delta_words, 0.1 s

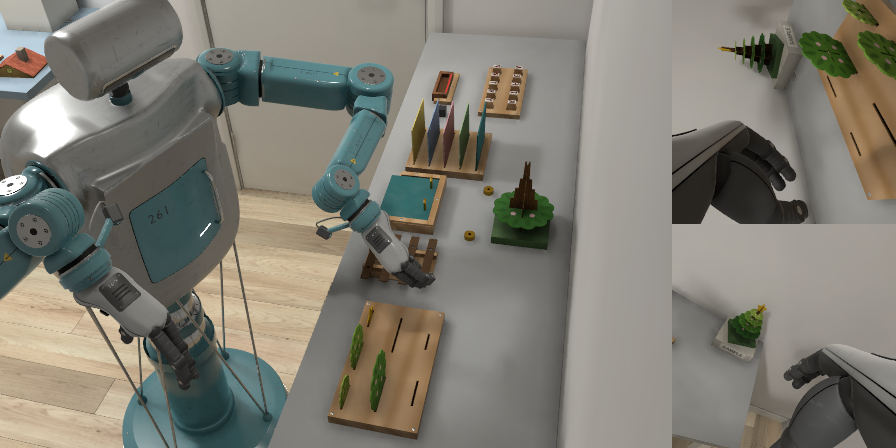R -295 742 613, 0 100 0, 81 0 -59, 96, tips 15 -12 123, 21 106 124, 4 106 125. L 72 978 967, 62 76 19, -31 1 95, 22, tips 15 -28 124, 21 -65 125, 4 -65 125. Base. Camera 1133, -6 66 75, 100 8 0

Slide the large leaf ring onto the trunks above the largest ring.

R right 0 tipaway 0 L left 26 up 3 near 46 tipnear 13 ccw 13 tipleft 3 close 1t500500500i500500500m500499500 B500500500
